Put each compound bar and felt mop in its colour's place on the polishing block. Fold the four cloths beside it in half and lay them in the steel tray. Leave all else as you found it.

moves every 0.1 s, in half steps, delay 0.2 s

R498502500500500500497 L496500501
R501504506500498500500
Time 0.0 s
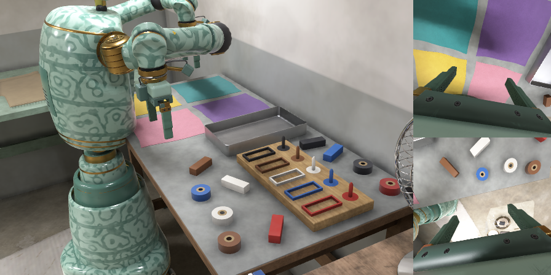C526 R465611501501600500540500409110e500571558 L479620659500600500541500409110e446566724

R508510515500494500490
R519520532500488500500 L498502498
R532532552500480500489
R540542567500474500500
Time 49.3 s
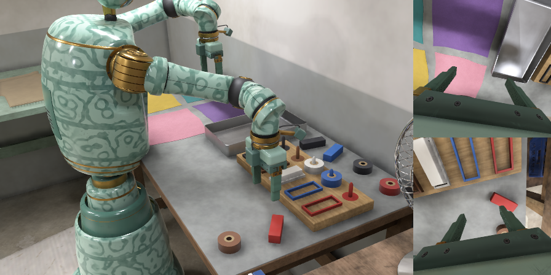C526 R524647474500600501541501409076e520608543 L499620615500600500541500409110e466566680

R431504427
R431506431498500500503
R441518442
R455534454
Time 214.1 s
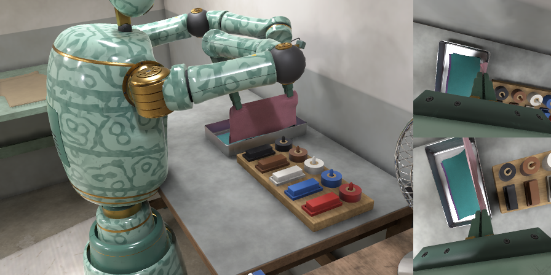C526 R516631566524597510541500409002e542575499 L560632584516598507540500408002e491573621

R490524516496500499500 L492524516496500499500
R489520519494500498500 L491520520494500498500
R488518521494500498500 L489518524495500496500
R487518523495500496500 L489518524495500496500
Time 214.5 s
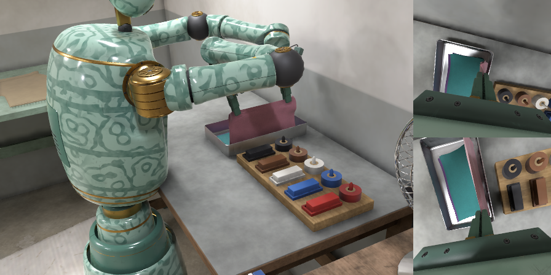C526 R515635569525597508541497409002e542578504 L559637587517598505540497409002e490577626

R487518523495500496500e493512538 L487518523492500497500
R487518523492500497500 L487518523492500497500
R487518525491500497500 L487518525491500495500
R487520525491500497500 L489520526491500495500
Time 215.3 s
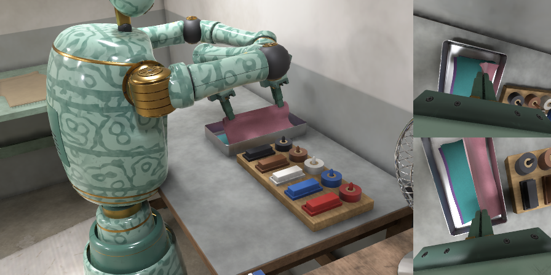C526 R510644580530595495540483410002e536579523 L554646598523597492540484410002e483584643

R487520525491500497500 L489520526489500494500
R487520523489500494500 L487520523489500494500
R490520522489500494500 L488518521489500496500
R489520524489500494500 L487520523489500496500
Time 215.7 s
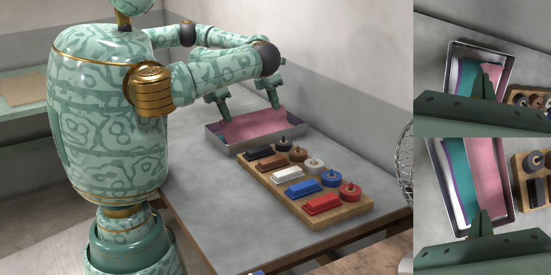C526 R508649585533593488539475411002e532580533 L552650603526595485539475411002e477589650

R487520523489500496500e471518541 L490520522489500494500
R488518521489500496500 L490520522489500494500
R490518517491498495500 L491520520489500494500
R492520516491498495500 L491520518489500496500
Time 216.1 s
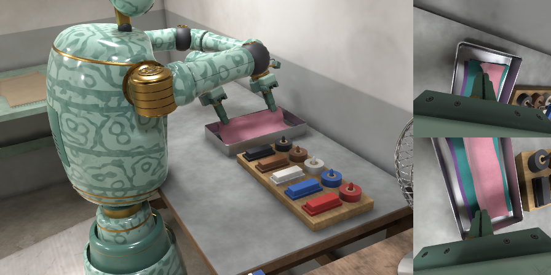C526 R506653590536591480538466414002e526583541 L550655608529593477538467414002e472594656

R492518516491500497500 L493518514491500497500
R493516513492500497500 L493516513493500495500
R493512508494500498500 L495512509495500496500
R496508505 L498506506496500499500
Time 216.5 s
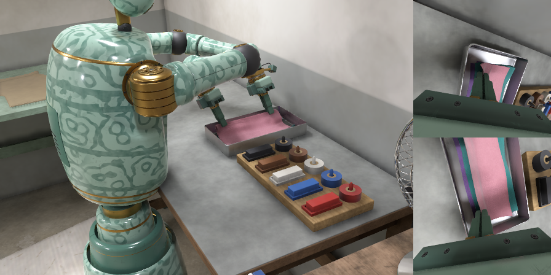C526 R505657593539589476537461416002e520586547 L549658611531591472537461416002e467598659

L499504502
hold
hold
hold
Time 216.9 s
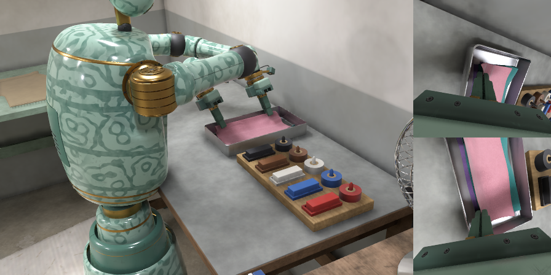C526 R504658593539588475537460416002e519586548 L548660611532590471537460416002e466599660

R498500499501500498516 L498498499500500500516
hold
hold
hold
hold
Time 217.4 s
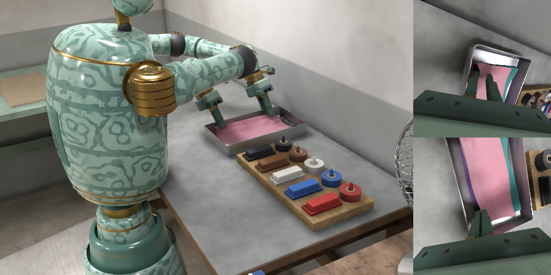C526 R504658593540588475537460416002e519586548 L548659611532590471537460416018e466599660

hold
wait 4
R500496500 L500496500
R499492502 L499492502
R496486505 L496484505
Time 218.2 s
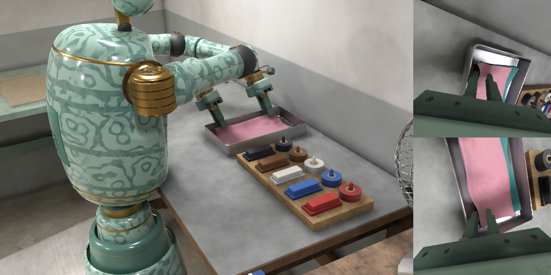C526 R504658593540588475537460416018e519586548 L548659611532590471537460416018e466599660

R495478509 L495476509
R494470511 L494470511
R493464513 L493466513
R493462514503500503503 L492462512504500501503
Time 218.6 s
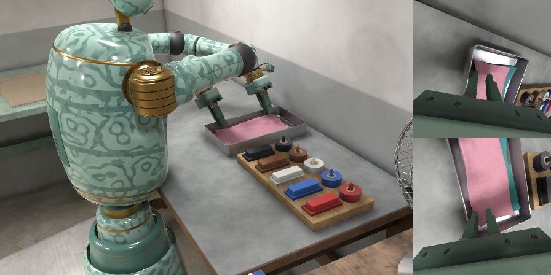C526 R503654595540588475537460416018e518583549 L548655613532590471537460416018e465597661

R493460514509500505500e507482492 L492462512509500503500
R495464509516500508506e523490478 L495462509517500506508
R496466505524500511500 L496466505524500511500
R499470502528500512506 L495470502527500514506
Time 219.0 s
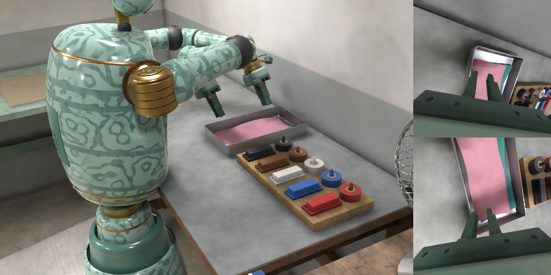C526 R502646598537591480538466414027e519579548 L546647616530592476538466414027e465590662

R499474502528500512500 L496474501527500514500
R499482502523500508500 L497480501522500510500
R499488502515500505500 L497486501516500508500
R498494499508500503500 L497492501509500503500
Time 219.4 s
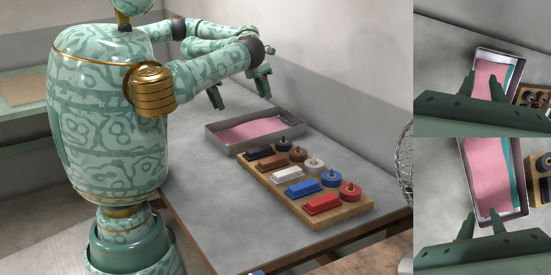C526 R502641598529596498540486410033e527579540 L546642616522597494540485410033e471581657

R498496499 L500496500504500501500
hold
hold
hold
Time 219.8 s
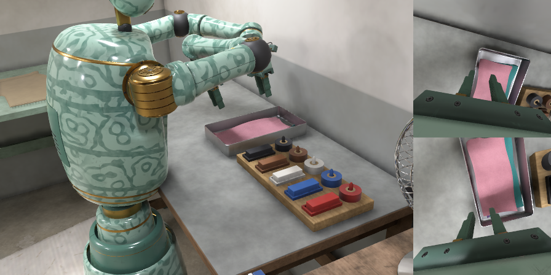C526 R502640598528596501540489409033e528579538 L546641616520598498540490409033e473579656

B500501500
L498498499 B498504500
R498500499 B495509500
B492515500
B490520500
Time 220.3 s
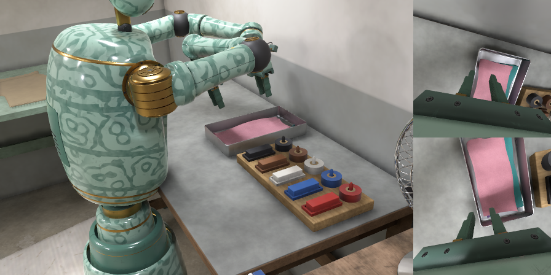C526 R501640599528596501540489409033e526579539 L545641617520598498540490409033e471579657

B487524500
B485528500
B483533500
B481537500
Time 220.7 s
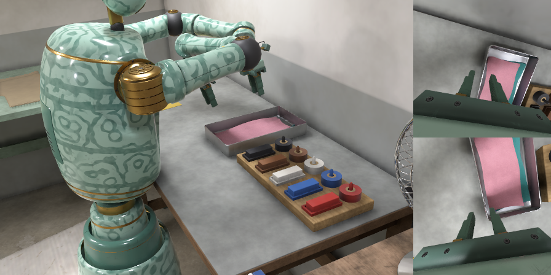C526 R493640605528596501540489409033e518579546 L537641623520598498540490409033e462579664

B479540499
B478543499
B476546501
R499508521497500501500 B475548501
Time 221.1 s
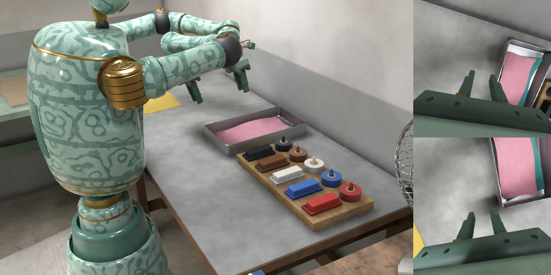C526 R478639614528596502540490409033e503579558 L522640632520598499540490409033e448579675

B474549501
B474550499
B474550498
B475550498
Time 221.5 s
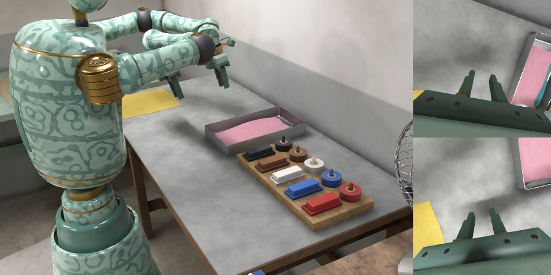C526 R460639631528596501540489409033e485580573 L504641650520598498540489409033e429580690

B474549500
B474548500
B475547500
B477544500
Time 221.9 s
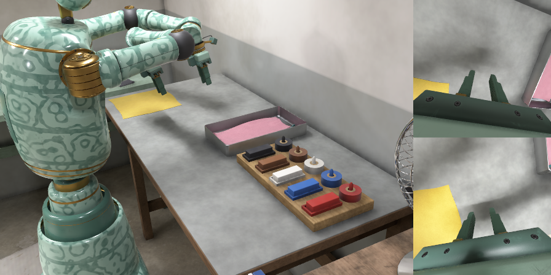C526 R441639645528596501540489409033e466579588 L485640664520598498540489409033e410579705

B478542500
B480539500
B482535500
B484531500
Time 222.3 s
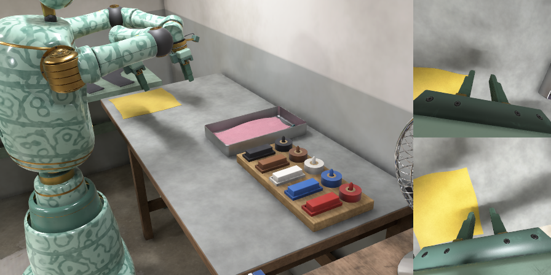C526 R428639657528596501540489409033e450579600 L472641675520598498540489409033e395579718

R499502502 B485527500
B488523500
B490519500
B493516501
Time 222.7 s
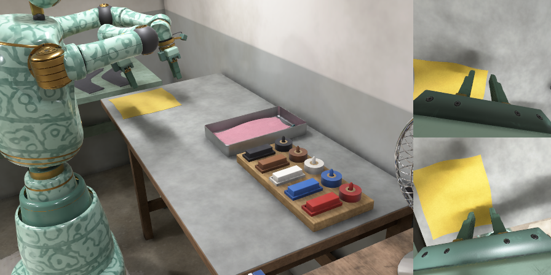C526 R417639666528596501540489409033e441579607 L461641683520598497540489409033e385579725

B496509500
hold
hold
hold
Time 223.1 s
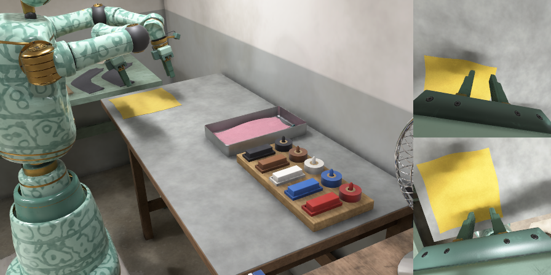C526 R412640670528596501540489409033e438580609 L456641687520598497540489409033e383580727

hold
R498502499500500500504 L498502499500500500504
R495506502502500501500 L495506502502500501500
R491510507504500501506 L489510507504500501506
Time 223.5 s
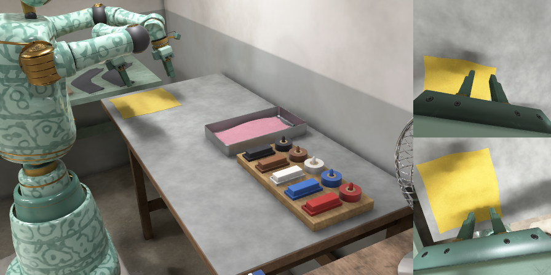C526 R412639669528596501540489409038e438580609 L456641687520598497540489409037e383580727

R481518517506500502500 L482518515506500502500
R474526525509500503505 L474524520509500503506
R468532529511500504500 L469532523511498506500
R471536528509500503500 L469536521509498505500
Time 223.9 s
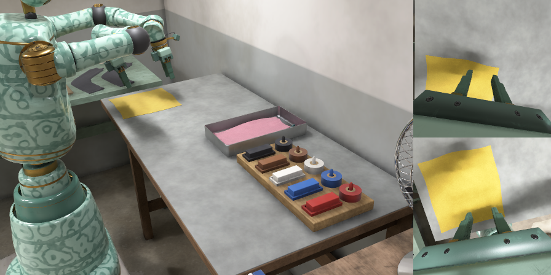C526 R410642672527596504540493409049e437583611 L454643689519598500540493409049e382580728

R476538521508500503500 L476540519505500504500
R481538517 L482538515504500501500
R488536511 L488536511
R489534507e492530504 L491532507
